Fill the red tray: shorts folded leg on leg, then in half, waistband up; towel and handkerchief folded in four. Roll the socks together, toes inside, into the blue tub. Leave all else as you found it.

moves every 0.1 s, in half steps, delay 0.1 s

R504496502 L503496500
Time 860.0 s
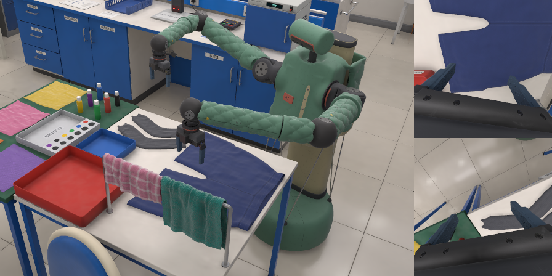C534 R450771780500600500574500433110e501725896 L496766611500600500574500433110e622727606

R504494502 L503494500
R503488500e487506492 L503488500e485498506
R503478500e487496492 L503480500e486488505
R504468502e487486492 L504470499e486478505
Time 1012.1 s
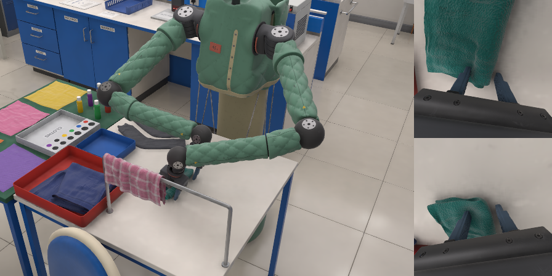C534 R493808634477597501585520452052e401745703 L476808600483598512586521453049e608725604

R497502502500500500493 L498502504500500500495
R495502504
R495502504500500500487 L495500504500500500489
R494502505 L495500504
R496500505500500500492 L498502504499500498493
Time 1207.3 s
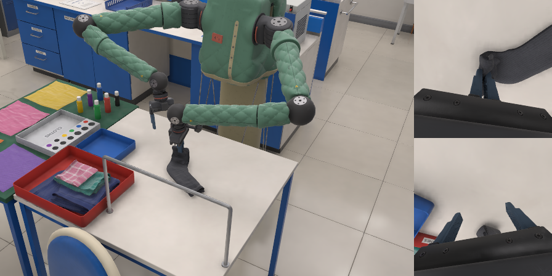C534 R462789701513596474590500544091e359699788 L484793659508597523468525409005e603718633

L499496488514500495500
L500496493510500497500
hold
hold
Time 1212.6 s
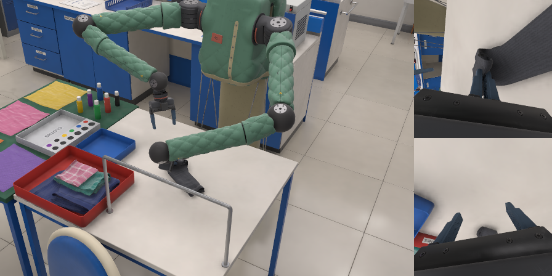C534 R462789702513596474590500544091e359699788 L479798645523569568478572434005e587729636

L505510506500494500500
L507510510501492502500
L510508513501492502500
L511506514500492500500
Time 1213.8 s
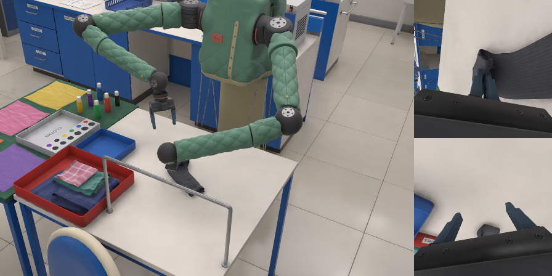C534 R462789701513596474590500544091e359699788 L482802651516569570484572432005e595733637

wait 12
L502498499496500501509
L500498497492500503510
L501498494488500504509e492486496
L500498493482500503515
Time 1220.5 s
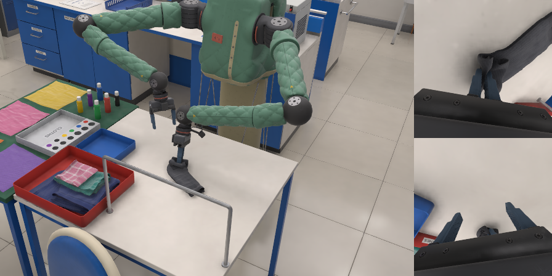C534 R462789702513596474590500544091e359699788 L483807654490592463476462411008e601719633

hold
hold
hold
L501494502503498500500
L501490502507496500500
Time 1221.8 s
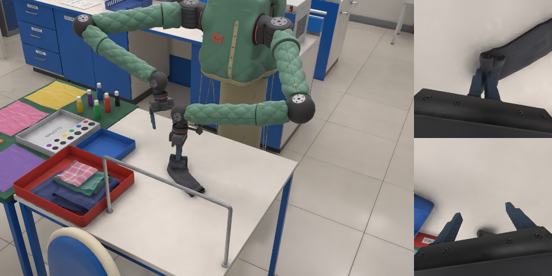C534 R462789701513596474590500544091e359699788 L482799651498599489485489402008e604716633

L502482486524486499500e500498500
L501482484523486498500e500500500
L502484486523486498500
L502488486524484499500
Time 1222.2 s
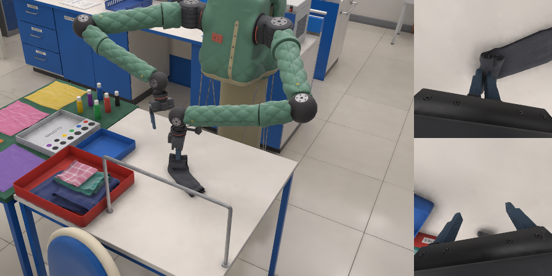C534 R462789701513596474590500544091e359699788 L482795648500600510496510401008e606716633

L504490485523484501500
L505490484521484502500
L505490484521482505500
L505492484521482505500
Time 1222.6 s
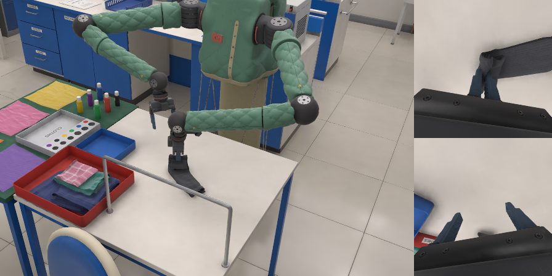C534 R462789701513596474590500544091e359699788 L482794645498597524507524403008e609719634

L506494485522482503500
L505494484521482502500
L507496482520482503500
L508496481521482505500
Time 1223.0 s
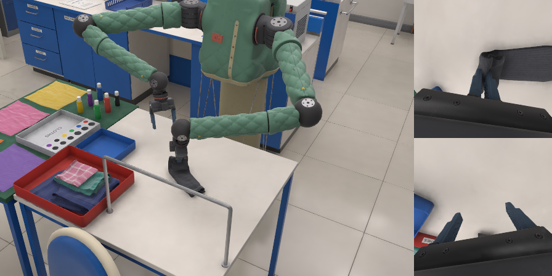C534 R462789701513596474590500544091e359699788 L483793641491592538519539410007e613722635

L511496482522482506500
L511498482520484507500
L512500479519484508500
L513502478520482510500e510522507
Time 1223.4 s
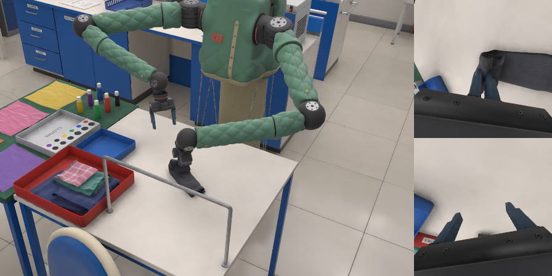C534 R462789701513596474590500544091e359699788 L485793636482585550528553420007e618727637

L515506476522482509500
L516506478520484507500
L516510481519486508500
L514512482516490508500
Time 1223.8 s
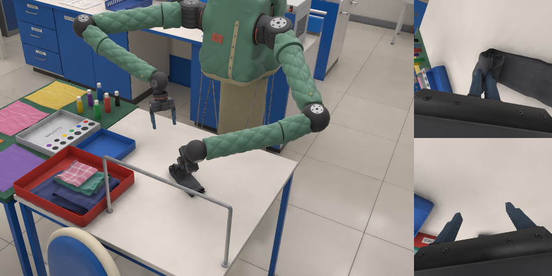C534 R462789701513596474590500544091e359699788 L488794631470575559533566433007e623731639

L510514487512492506500
L505510494509496506500
L503506498
L501500502
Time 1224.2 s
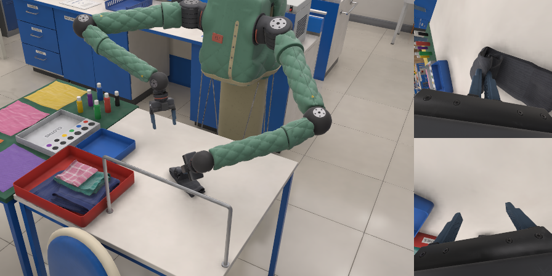C534 R462789701513596474590500544091e359699788 L490798628464568564533573440007e624735641

hold
L501496502500498500500
hold
hold
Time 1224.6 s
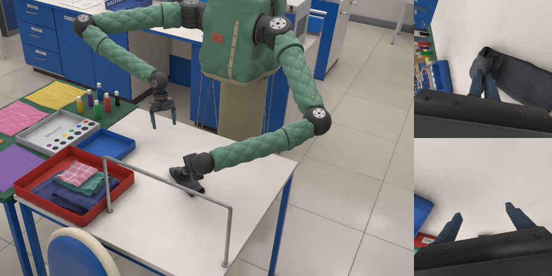C534 R462789701513596474590500544091e359699788 L490798628464568564533573441007e625735641

hold
L500492503
L502486503501500502500
L502480503504500502500
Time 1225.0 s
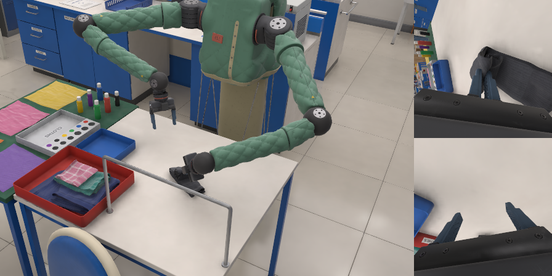C534 R462789701513596474590500544091e359699788 L490796628463567564533574441007e625734641

L502476503505498504500
L503472500508498504500
L506474498509498506500
L510476490512498506500
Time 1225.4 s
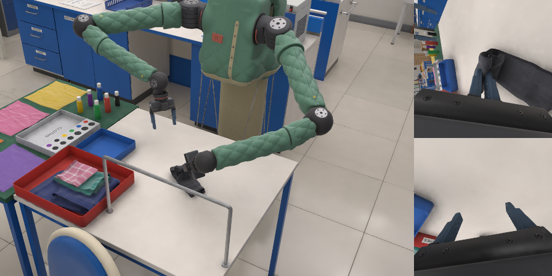C534 R462789701513596474590500544091e359699788 L490792628461563567532577445007e627735641

L514478482516496508500
L516486478516498508500
L519496478514498509500e488514501
L516500481512498509500e486514501
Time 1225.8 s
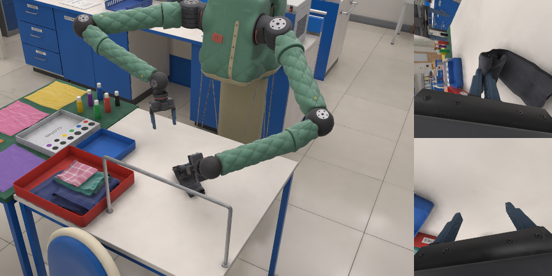C534 R462789701513596474590500544091e359699788 L493789623456553573528585455007e628737642

L514502485509500506500
L509504488506500505500
L505504494505500504500
hold
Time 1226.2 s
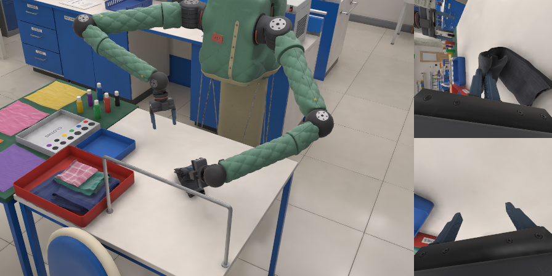C534 R462789701513596474590500544091e359699788 L496791620454547576524588460007e628739643

hold
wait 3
L498496504
hold
hold
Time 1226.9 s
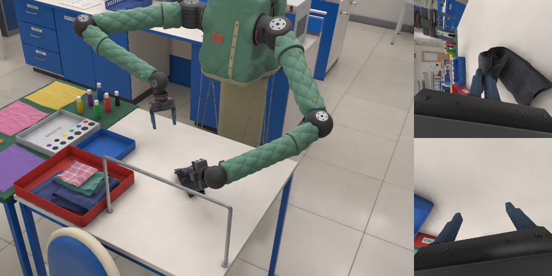C534 R462789701513596474590500544091e359699788 L495791620454547575524588460007e627739643

hold
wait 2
L501498502504500502500
L501498502508500504500
L501498502512500509500
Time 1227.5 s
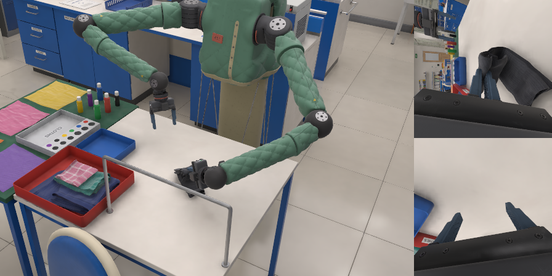C534 R462789701513596474590500544091e359699788 L495791620453544577523590462007e627740643

L503498500514500509500
L503502500518500511500
L502502499520500513500
L504502499518500511500
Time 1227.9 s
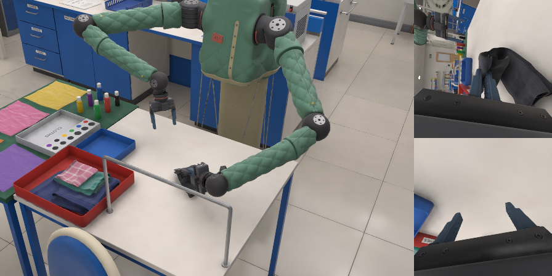C534 R462789701513596474590500544091e359699788 L496791620450530581515595474007e625746645

L504502499516500508500
L503502498509500506500
L503504498504500502500
L505504496
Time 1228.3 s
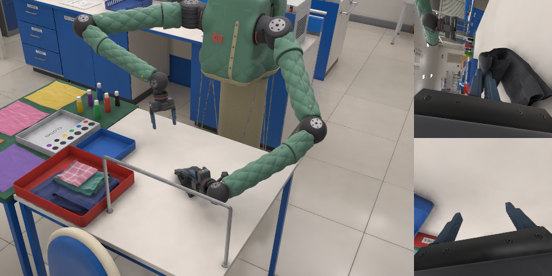C534 R462789701513596474590500544091e359699788 L496793619449522583511598481007e623749647

L504504495501500502500
L505504494
L505506494499500498500
L505504494496500498500
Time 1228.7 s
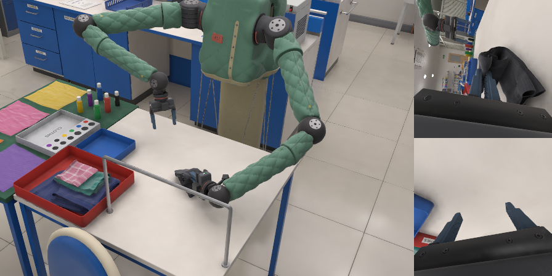C534 R462789701513596474590500544091e359699788 L497795617449522583511598482007e623750647

L506504495496500498500
L508504494496500498500e480494493
L507504492495500496500
L506502491492500496500
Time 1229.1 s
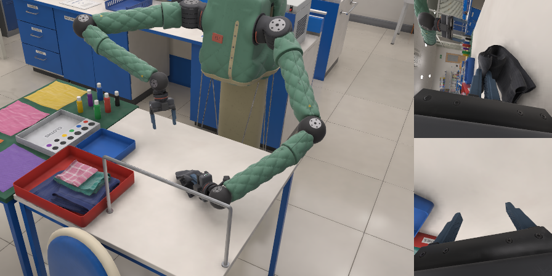C534 R462789701513596474590500544091e359699788 L498796615450525583513597478007e623748646

L507504492491500494500
L507500492491500494500
L507500492492500496500
L507500492492500496500
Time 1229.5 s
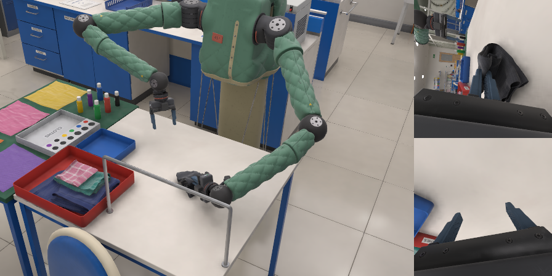C534 R462789701513596474590500544091e359699788 L500797613451532581517595472007e623746645

L507502492494500495500
L505500494494500495500
L504498495495500496500
hold
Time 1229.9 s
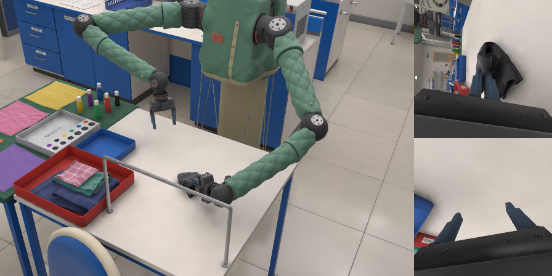C534 R462789701513596474590500544091e359699788 L501798611452537579520593468007e624744644

L501498502
hold
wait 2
L499498506497502500500
L499498508
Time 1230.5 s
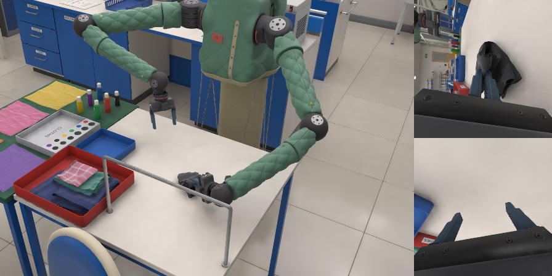C534 R462789701513596474590500544091e359699788 L501798611453538579520592467007e624744644

L498500511496504498500
L498502514495506496500
L496500518492506496500
L494500519492506496500
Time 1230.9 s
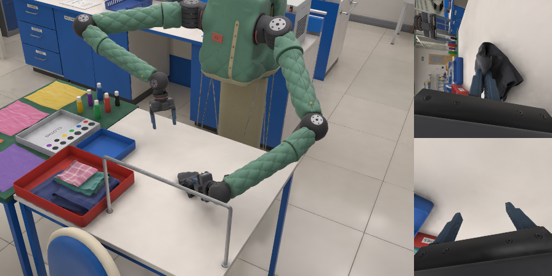C534 R462789701513596474590500544091e359699788 L500799614456542579520591463007e624743644

L494498519495506496500
L495498521496506498500
L495498521497504500500
L495500521497504500500
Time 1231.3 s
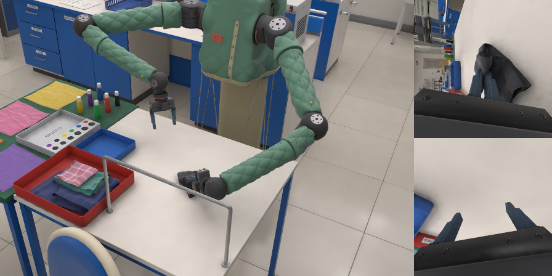C534 R462789701513596474590500544091e359699788 L499799618460545580520589459007e623743644

L495500521496504498500
L494498522496504498500
L495496521496504498500e482496493
L495498521496506498500
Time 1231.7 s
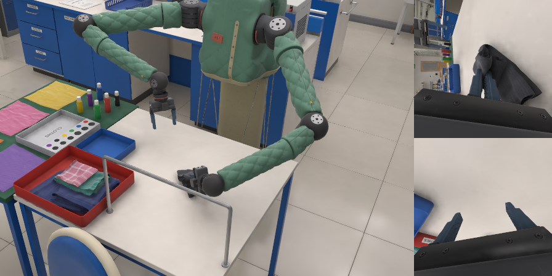C534 R462789701513596474590500544091e359699788 L498800622463548579520588456007e623742643

L496496518
L498498517497504500500
L500498513
L498496511
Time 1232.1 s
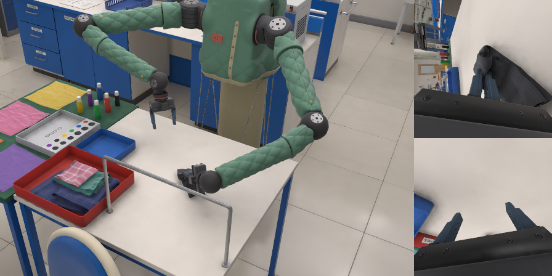C534 R462789701513596474590500544091e359699788 L497800625466550580519587454007e623741643

hold
hold
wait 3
L500490503499502498500
L499482506496502498500
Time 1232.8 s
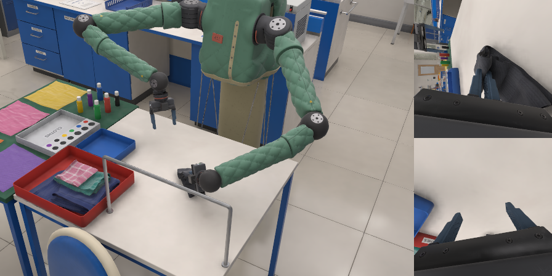C534 R462789701513596474590500544091e359699788 L497799626467550580520586453007e623741643

L498474511493504498500
L499470516490506497500
L495472524489508496500
L495480531489508496500
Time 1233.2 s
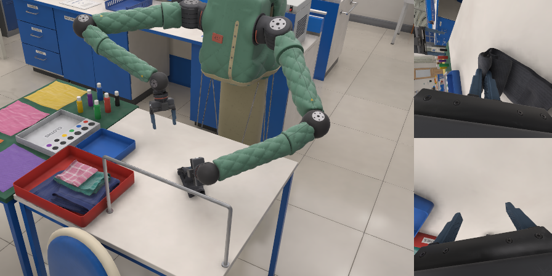C534 R462789701513596474590500544091e359699788 L496794629471556578519583448007e624738642

L494486539489508496500
L492488546489508496500e487488492
L490492550490510497500e481490492
L491494549494512499500
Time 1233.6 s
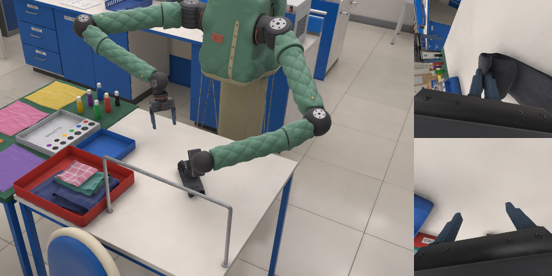C534 R462789701513596474590500544091e359699788 L495792638477562575518578440007e624734641

L491498544504512499500
L491504544511512502500
L493508538514510505500
L495508534512508503500
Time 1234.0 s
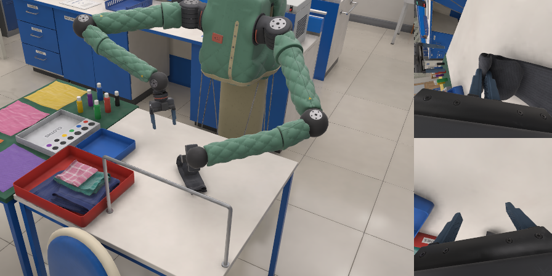C534 R462789701513596474590500544091e359699788 L493793647483558580512582444007e621738641

L497508527510506503500
L496504518507504502500
L499500508503502500500
hold
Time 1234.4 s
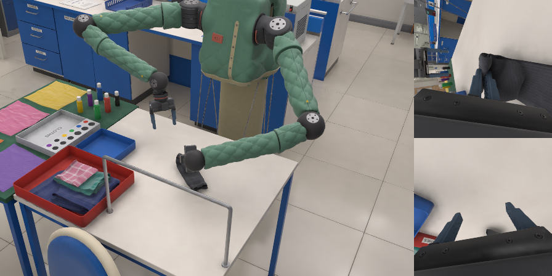C534 R462789701513596474590500544091e359699788 L492795650485553583510585448007e619741642

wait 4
L501498502
hold
hold
hold
L501498502497500500505
L501498502496500501518
L503496500493500500500
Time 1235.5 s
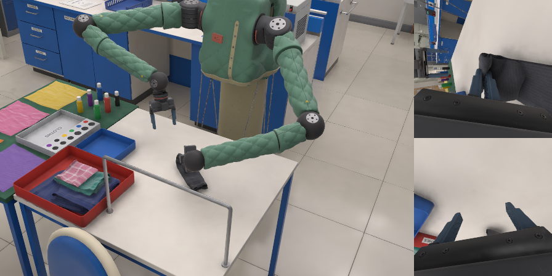C534 R462789701513596474590500544091e359699788 L492795651485554583510584447022e619740642

L503494500489500498521
L503492500486500498500
L503486498482500496510
L508468484476500495500e496460485
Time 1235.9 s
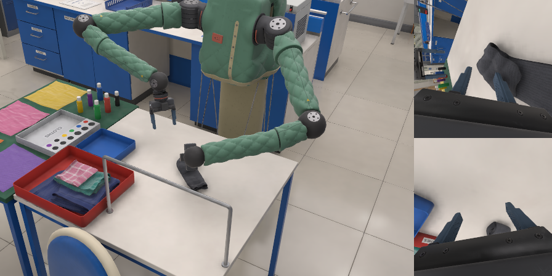C534 R462789701513596474590500544091e359699788 L492794650486561578511579440055e621737641

L511450472469500495507
L515446469469498498500
L516454478472496503500
L516466488478494514500
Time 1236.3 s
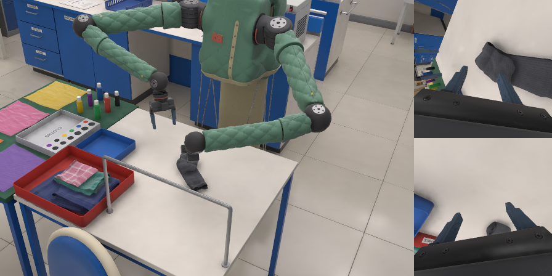C534 R462789701513596474590500544091e359699788 L495785645487576563513565425062e626726638

L515476496484490522504
L515484504486488528500
L516486508487488530500
L516486511487490530500
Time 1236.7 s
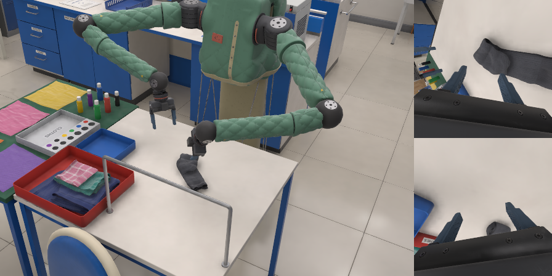C534 R462789701513596474590500544091e359699788 L497781644469580552509556418066e640726643

L515490514487490530503e559506526
L514492515487488530500e557506527
L512494516489488528500
L509496516489488528500
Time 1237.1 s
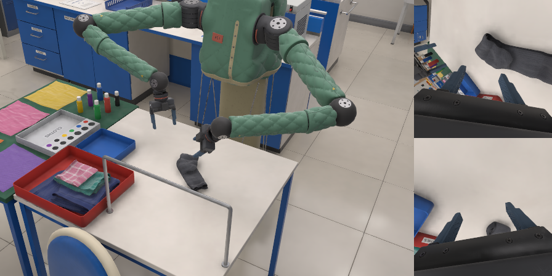C534 R463789701513596474590500544091e359699788 L501779646449575541504550413069e654726649

L508496517487488530500
L506500518487488530500
L507504520487488530500
L507508520487488530500
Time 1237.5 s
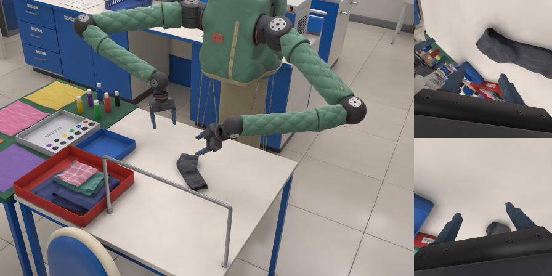C534 R463789701513596474590500544091e359699788 L502780650430565529502542409069e666729656

L504510519487488530500
L504514522487488530500
L504516522486490528500
L504516522488490524500
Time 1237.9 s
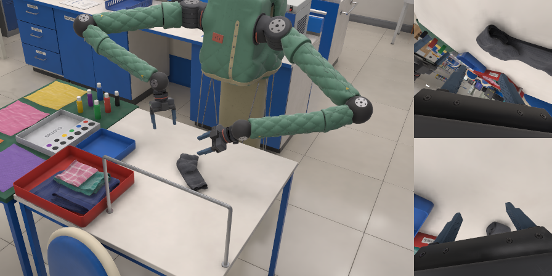C534 R463789701513596474590500544091e359699788 L504782654415551517502533406069e674733663

L502514519491492522500
L499512516493494518500
L500508513494494512500
hold
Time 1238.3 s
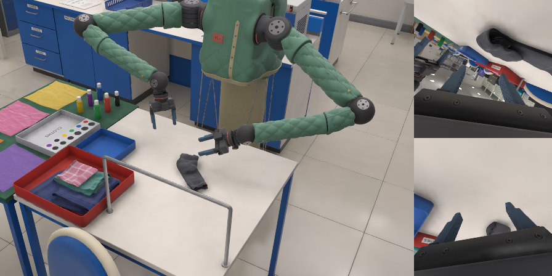C534 R463789701513596474590500544091e359699788 L504786657408538508503527404069e677736667

hold
hold
L496496511488506501500e490502493
L496496518477512502500
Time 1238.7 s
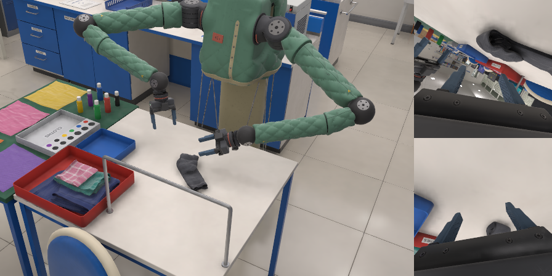C534 R463789701513596474590500544091e359699788 L504786658407537508501524403069e677736667

L498496521472514503500
L498494521471514504500
L498494521471512504500
R498496501500498500497 L498494521472512503500
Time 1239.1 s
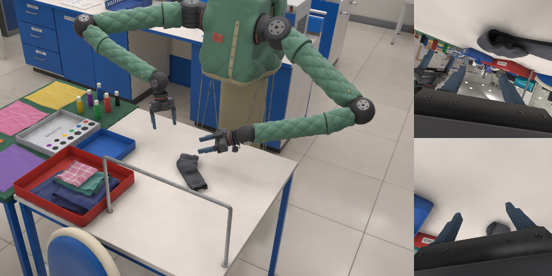C534 R463789701513596474590500544091e359699788 L504786661407536509492506400069e677736667

R496494495501496502497 L498494521472514503500
R493490488501492502500 L498494521472514503500
R489484476502486503500 L498496521471514504500
R486480468505480504494 L499496518468514504500
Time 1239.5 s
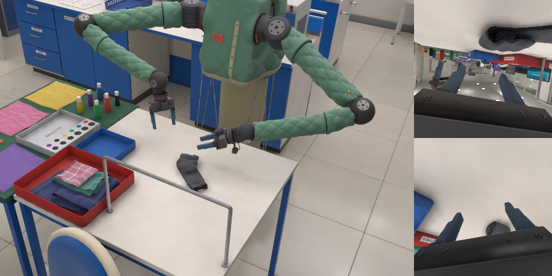C534 R462788699513596475588500548088e360696786 L504785665407536511482485403069e677737668

R486476461505476504500 L497496512445522506500e492502493
R485474454505472506496 L498496507417532509500
R489474448505470506500e517468450 L498496504406536510500e491504494
R493476448506470505496e519470446 L501496504404536511500
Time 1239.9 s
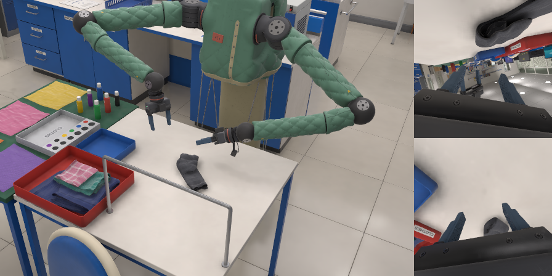C534 R459783690514597482577501564078e362690779 L504785666407536512468442425069e677736668

R493478448506470505500e524476442 L501496504401538511500
R495482446506470505497 L498496504403538510500
R498488447505470506500 L496496505404538511500
R499492448505472506497 L498498504402538513500
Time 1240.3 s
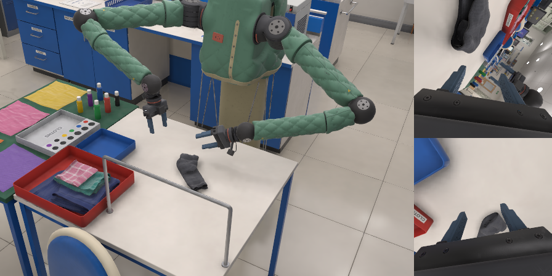C534 R457779678513599490561500579071e367685767 L504785666407536512463407492069e677736667

R501494444505472506500 L500496503402536513500
R502496446505474506500 L498496504408534511500e492506493
R504498465504484505500e527500453 L498496504438524506500
R500498487501494502500 L498496504474510502500
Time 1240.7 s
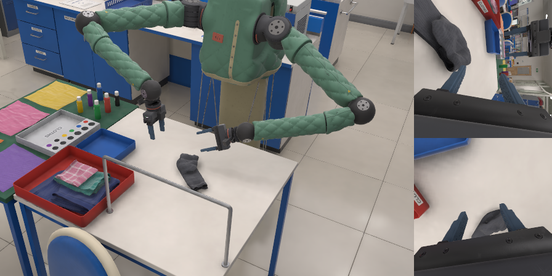C534 R458779666510599496544499590068e372684757 L504785666407536512478423560069e677736667

R499494496 L498496507490504500500
R500496500500498500497 L498496507493502500500
R500498497 L496496505493502500500
R502498496 L498498504491502502500
